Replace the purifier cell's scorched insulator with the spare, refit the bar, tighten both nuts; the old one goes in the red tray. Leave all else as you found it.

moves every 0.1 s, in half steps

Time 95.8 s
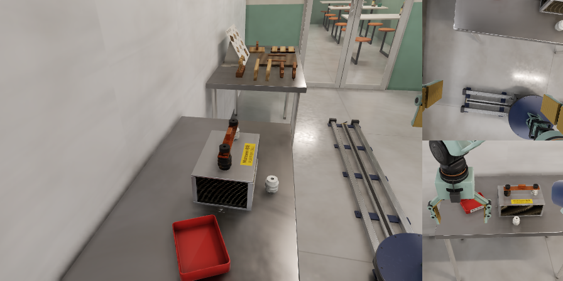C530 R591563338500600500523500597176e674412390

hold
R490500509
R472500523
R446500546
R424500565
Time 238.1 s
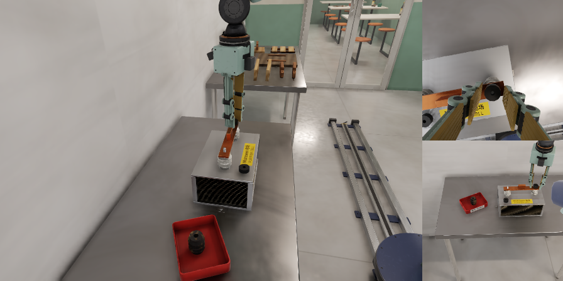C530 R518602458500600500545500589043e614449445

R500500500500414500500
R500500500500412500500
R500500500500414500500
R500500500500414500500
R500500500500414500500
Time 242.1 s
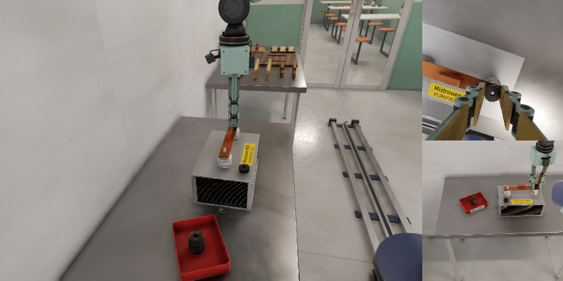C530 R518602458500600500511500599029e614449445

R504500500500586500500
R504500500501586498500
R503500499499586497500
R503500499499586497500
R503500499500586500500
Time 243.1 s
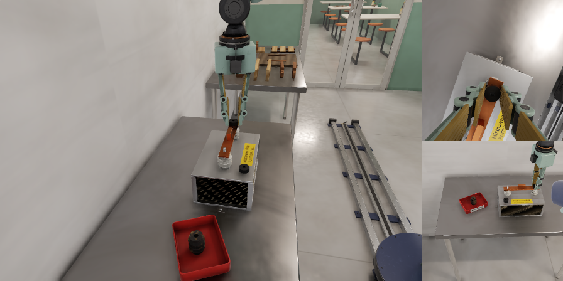C530 R518602458500600500600500500029e614449445

R503500499500586500500
R503500499500586500500
R501500498500586500500
R501500498500586500500
R501500498500564500500
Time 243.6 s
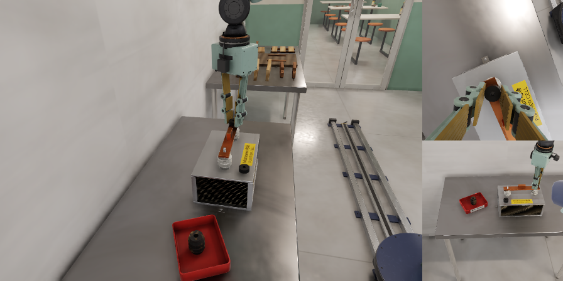C530 R518602458500600500567500426029e614449445

hold
hold
hold
R503500499500532500500
R503500499500556500500
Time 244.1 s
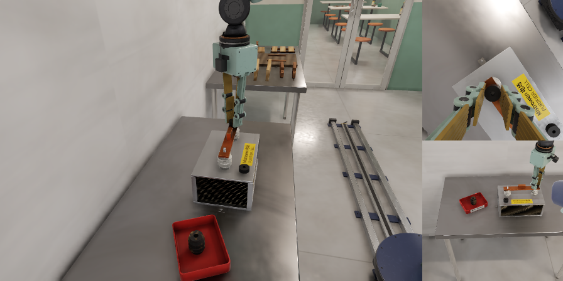C530 R518602458500600500552500415030e614449445

R503500499498548499500
hold
R500500500
hold
R501500498500502500518
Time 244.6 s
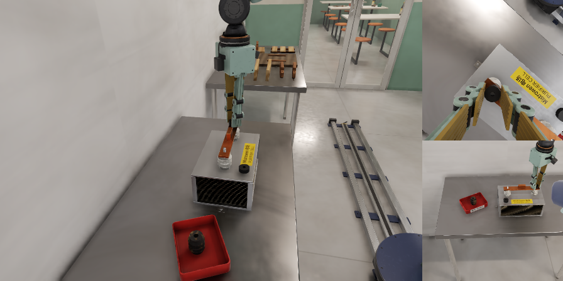C530 R518602458500600500534500406030e614449445

hold
hold
hold
R499498502
R499484502
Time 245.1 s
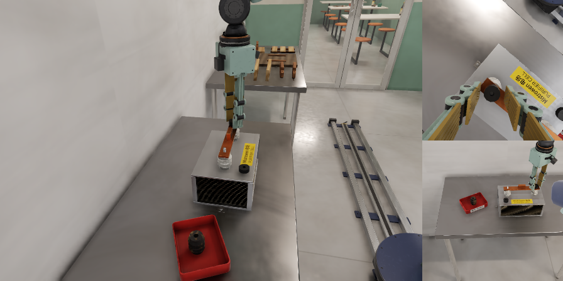C530 R518602458500600500533500406049e614449445

R501466498500496500503
R501452487500468500500
R500452477500438500500
R502466460500422500500
R505482448500418500500
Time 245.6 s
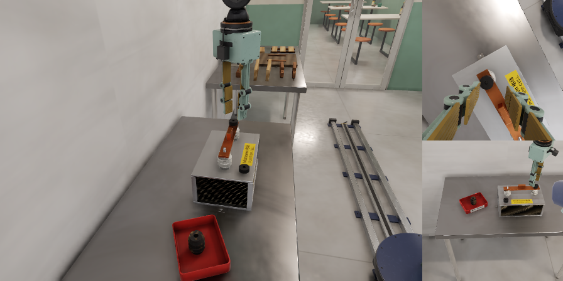C530 R519592452500600500570500428051e618445442

R504496439501418498500
R505498438501418498500
R505500438498420499500
R507500438498420499500
R504500439498420499500
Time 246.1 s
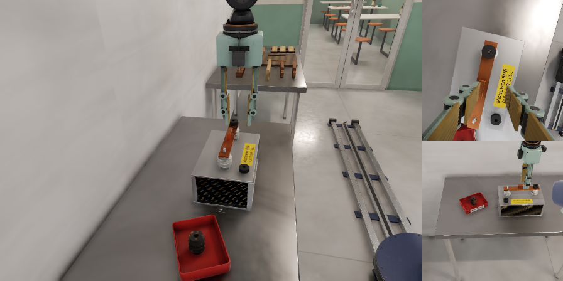C530 R520591438500600500599500486051e619443433

R505500438498418499500
R504498439498418499500
R504500439498420499500
R505500438500420500500
R507502438500420500500
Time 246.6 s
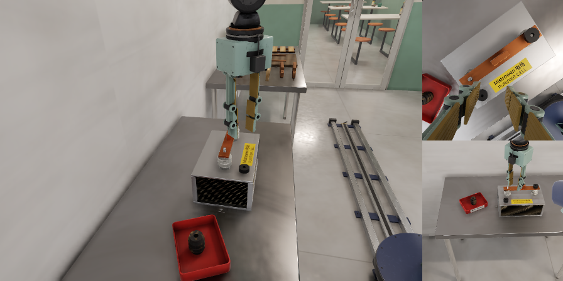C530 R521591420500600501579500561051e620442425

R506510440498418499500
R504520446498418499500
R502536460498418499500
R503548475498420499500
R501552492498428499500
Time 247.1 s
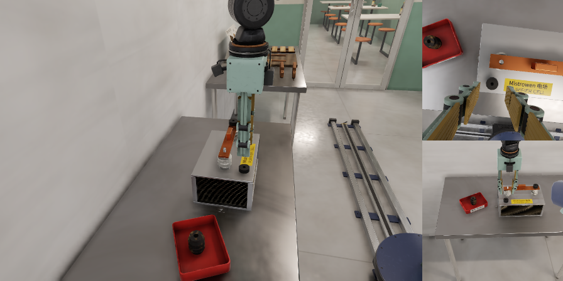C530 R522599410501600501518499598052e618445418

R499546497498440499500
R500526500497464501500
hold
hold
hold
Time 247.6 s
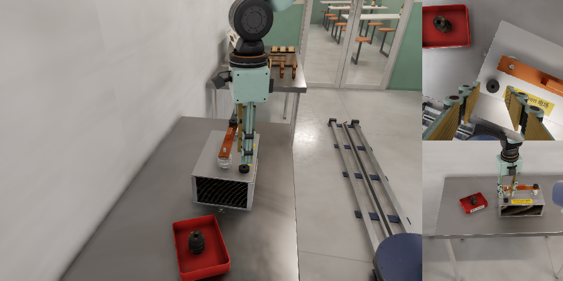C530 R522604410500600500496500600052e615447418

R500526500
R500548500
R500562500
R500552500
R500530500
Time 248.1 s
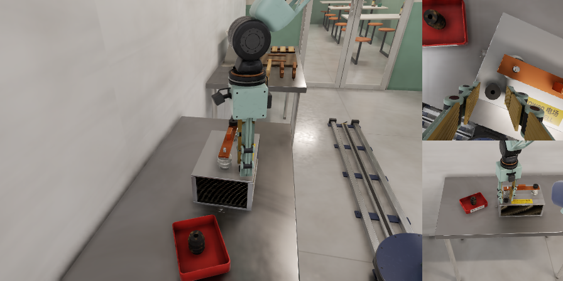C530 R522615410500600500497500600051e611452418

hold
R500500500
R500500500502500501467
hold
hold
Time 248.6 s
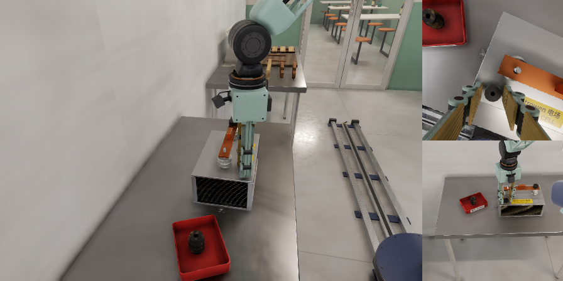C530 R522616410500600500497500600034e610453417

hold
hold
hold
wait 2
R500478500
R500458500
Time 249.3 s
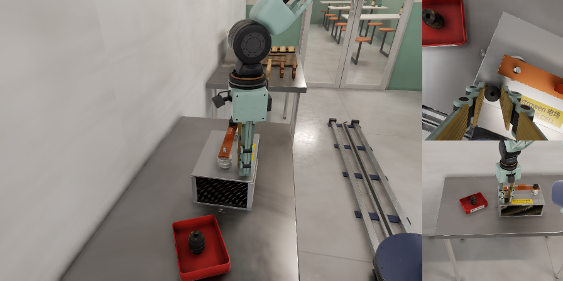C530 R522615410500600500497500600030e611452418

R500442500
R500446500500494500500
R500456500499466497500
R500466500499434497500
R500474500501416498500
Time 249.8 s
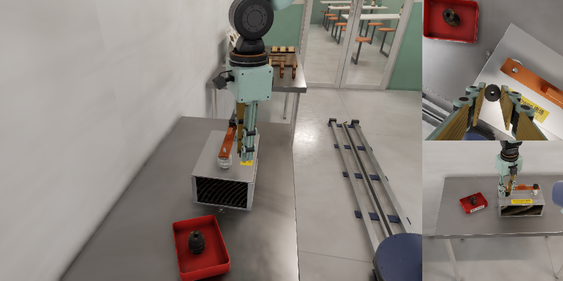C530 R522603410500600500481500598030e616447418

R500474500500412500500
R497474501500414500500
R495476502500416500500
R490478505500418500500
R486482508500418500500
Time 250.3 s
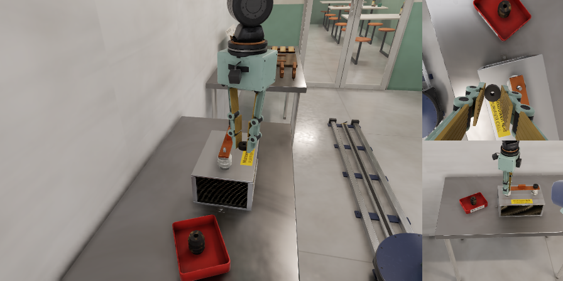C530 R521596410500600500414500551030e618444419

R481490510500418500500
R479494509500416500500
R477498510500416500500
R477500510500416500500
R477502510500418500500
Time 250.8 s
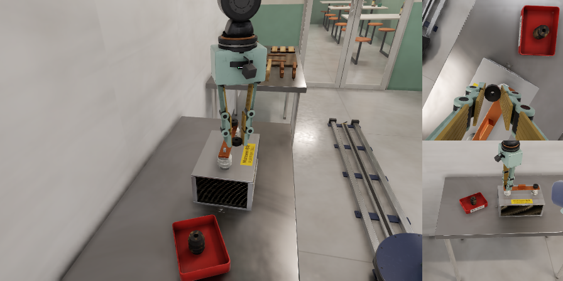C530 R516594413501600500402501479030e615447420

R477500510499418502500
R476502512499418502500
R478504513500416500500
R480510512500416500500
R484516507499416502500
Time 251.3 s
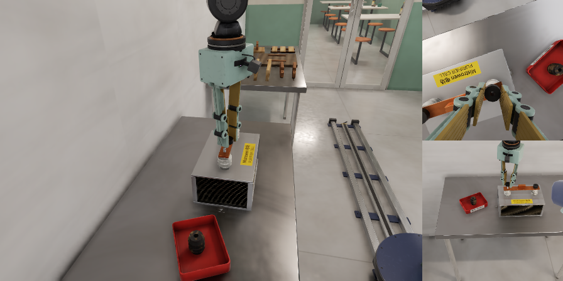C530 R510595416501600500442501418030e611452422

R490516505499432502500
R495508502499462502500
hold
hold
hold
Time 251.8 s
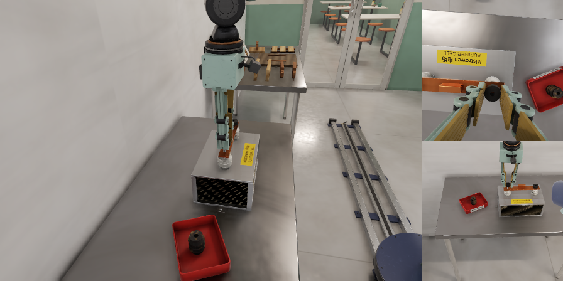C530 R509597416500600500471500404030e610453422

R500504500
R498508499
R497512501
R498512499
R500512500
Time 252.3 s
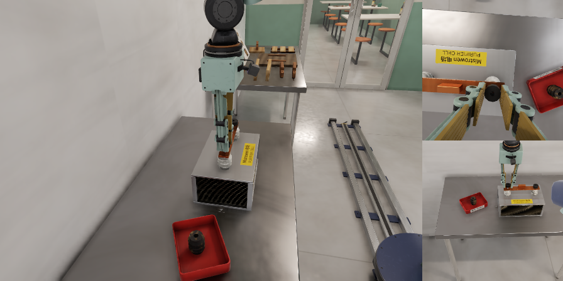C530 R508599417500600500471500404030e609454422

R500512500
hold
R500502500
hold
hold
R500502500500534500500
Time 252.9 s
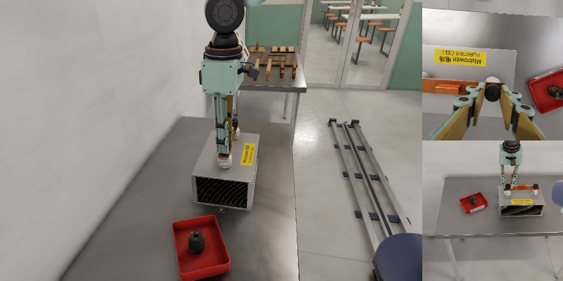C530 R508601417500600500471500404030e609454422

R500502500502568501500
R500502500500584500500
R500502500500586500500
R500502500500586500500
R500502500500586500500
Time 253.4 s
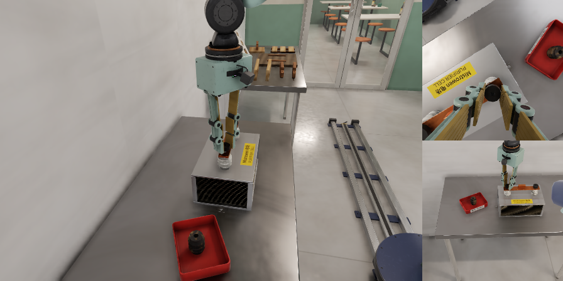C530 R508601417500600500417500445030e609454422

R500502500500586500500
R500502500500586500500
R500502500500586500500
R500502500500586500500
R500502500500586500500
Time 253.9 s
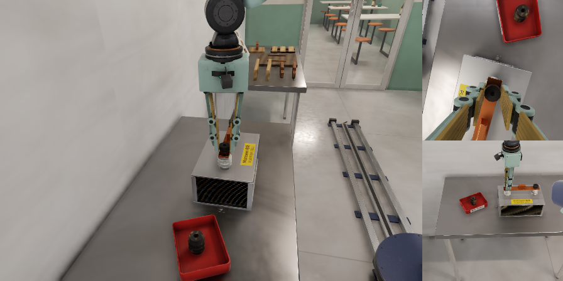C530 R508601417500600500402500518030e609454422

R500502500500586500500
R500502500500586500500
R502502501500586500500
R502502501500586500500
R502502501500586500500
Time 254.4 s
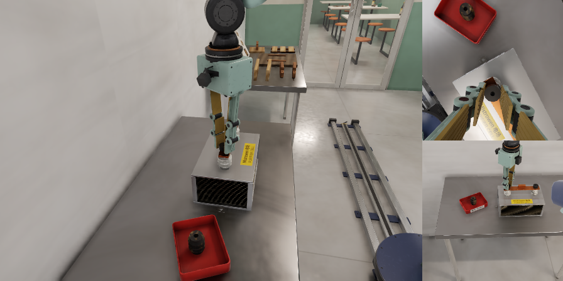C530 R508601417500600500442500582030e609454422

R502502501500586500500
R502502501500586500500
R502502501500586500500
R500502500500586500500
R500502500500586500500
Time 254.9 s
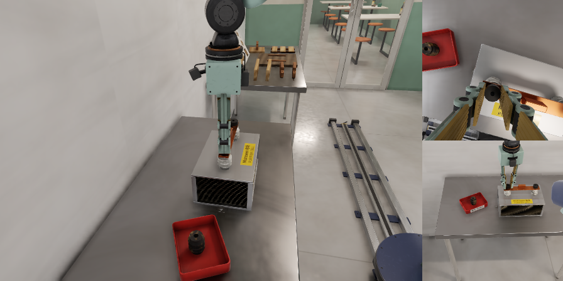C530 R508601417500600500508500600030e609454422

R500502500500586500500
R502502501500586500500
R500502500500586500500
R501502498500586500500
R501502498500586500500
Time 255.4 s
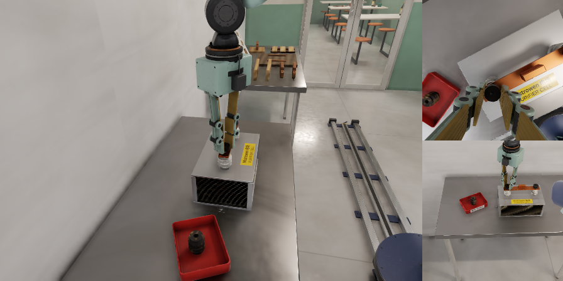C530 R508601417500600500580500560030e609454422

R500502500500586500500
R500502500500586500500
R500502500500586500500
R501502498500586500500
R500502500500584500500
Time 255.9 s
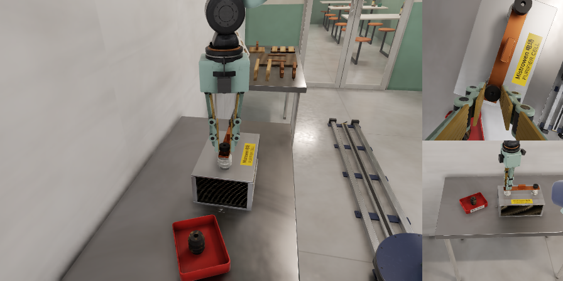C530 R508601417500600500599500488030e609454422

R500502500500586500500
R500502500498586499500
R500502500500576500500
R500502500500544500500
R501502498500516500500
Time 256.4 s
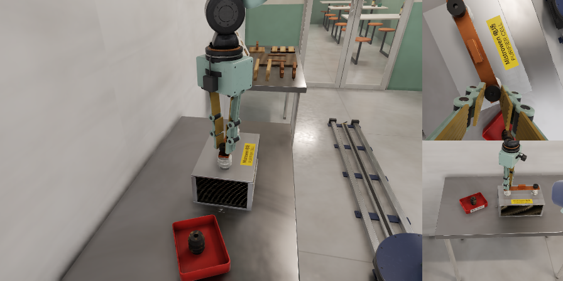C530 R508601417500600500571500430030e609454422

hold
hold
R500502500500500500513
hold
R502500501500486500500
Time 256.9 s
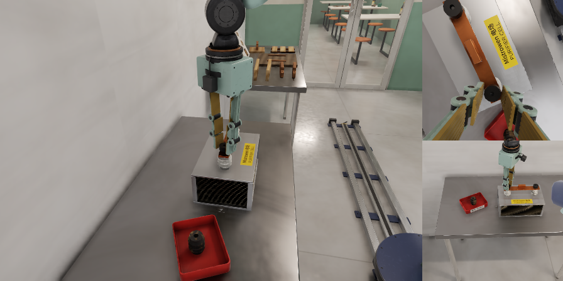C530 R508601416500600500571500429042e609454422

R502498501500468500500
R502496501500444500500
R500500500498424499500
R500500500498414499500
R500500500500412500500
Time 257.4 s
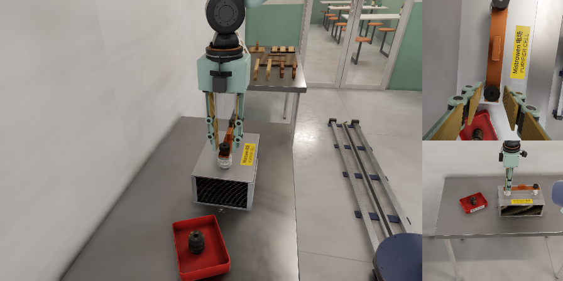C530 R509601417500600500596500473043e609454422

R500500500500412500500
R500500500500414500500
R500500500500414500500
R501498498500414500500
R498500499500412500500
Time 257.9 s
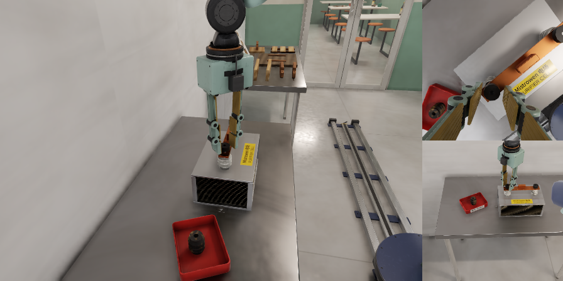C530 R509601416500600500587500549043e609454422

R500502500500412500500
R500500500500414500500
R500498500500414500500
R500500500500414500500
R500502500500414500500
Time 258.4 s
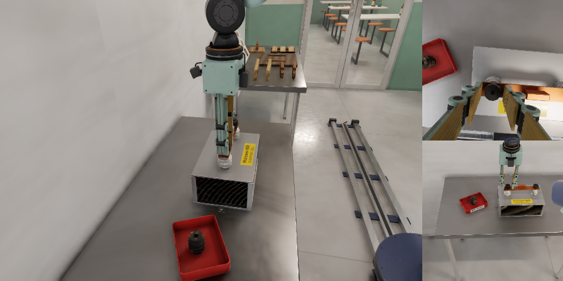C530 R509601417500600500521500598043e609454422

R500500500500414500500
R500500500500412500500
R500500500500412500500
R500500500500412500500
R500500500500414500500
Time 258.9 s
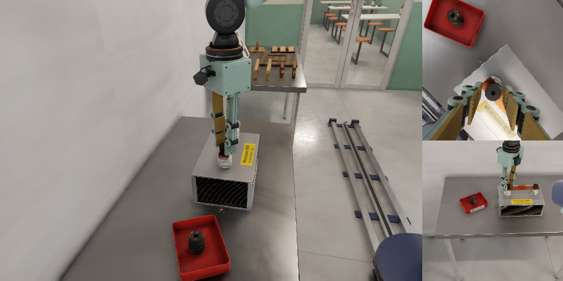C530 R508601417500600500446500584043e609454422

R500500500500414500500
R500500500500414500500
R500500500500414500500
R500500500500414500500
R500500500500414500500
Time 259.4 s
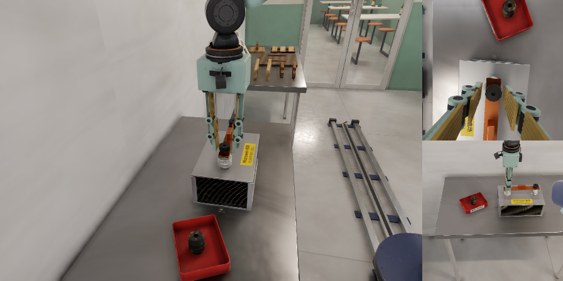C530 R509601417500600500404500530043e609454422

R500500500500412500500
R500500500500412500500
R500500500500414500500
R500500500500414500500
R500500500500412500500
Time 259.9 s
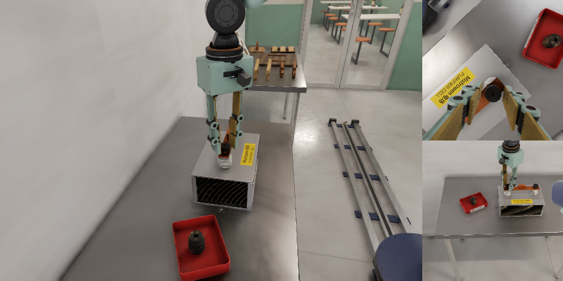C530 R509601416500600500415500447043e609454422

R500500500500412500500
R500500500500414500500
R500500500500414500500
R500500500500432500476
R500500500500462500500
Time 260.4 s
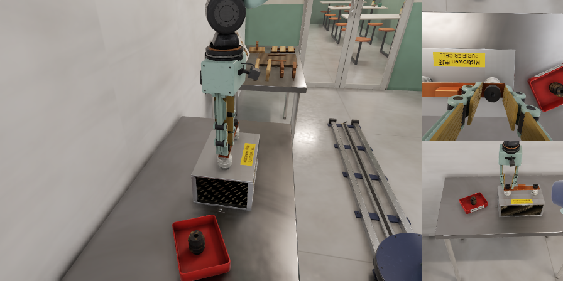C530 R509601416500600500466500406043e609454422

R500500500500506500500
R499500502500550500500
R499500502500578500500
R499500502500586500500
R500500500500586500500
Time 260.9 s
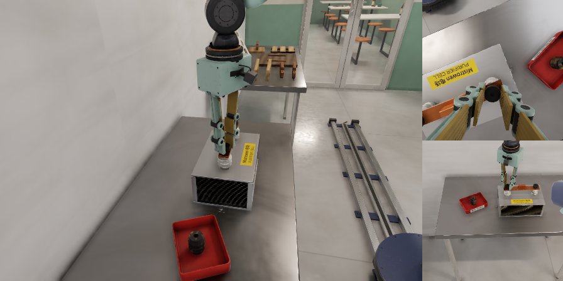C530 R508601416500600500426500432030e609454422

R500500500500586500500
R501500503500588500500
R501500503500588500500
R501500503500586500500
R501500503500586500500
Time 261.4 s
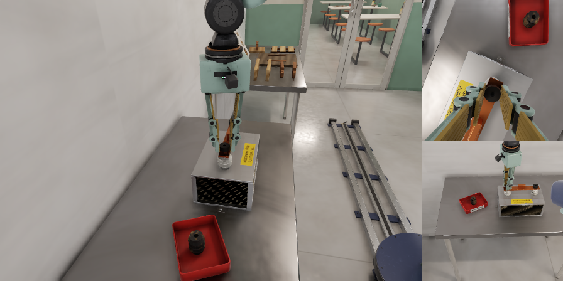C530 R508601416500600500400500503029e609454422

R503500503500588500500
R503500503500588500500
R504500501500586500500
R504500501500586500500
R504500501501586498500
